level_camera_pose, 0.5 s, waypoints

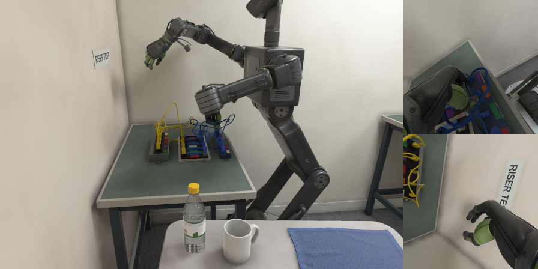R -239 148 1381, -37 69 62, -69 25 -68, 29, tips 15 25 125, 24 68 126, 6 69 126, -10 40 66, -21 39 60. L 79 479 1341, 12 99 -1, 10 -2 -100, 12, tips 15 -28 124, 15 -66 126, 6 -44 77, -10 -40 66, -22 -39 59. Base. Camera 553, 0 35 94, 100 1 0
R440537595463569562431525432029t500500500i500500500m500500500r500500500l500500500 L520620585512599499510498400012t500500500i500500500m500500500r500500500l500500500 B500500500

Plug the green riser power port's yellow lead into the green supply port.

L518594584512599499510498400012t500501500m500500498l501500499
